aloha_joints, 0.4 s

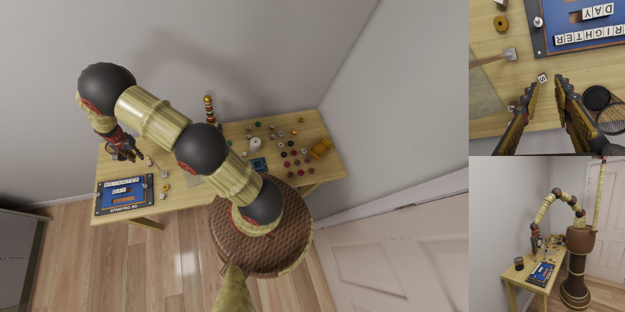R joints -9 47 16 84 0 34 56, 674 106 149, 0 0 -100, 74 68 0, 29. Torso joints 548. Camera 20 145 1070, 26 -34 -90, -79 -62 1
[-0.160, 0.816, 0.274, 1.462, 0.009, 0.587, 0.983, 0.22, 0.548]

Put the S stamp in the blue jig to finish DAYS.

[-0.128, 0.887, 0.291, 1.417, 0.008, 0.549, 0.641, 0.22, 0.547]
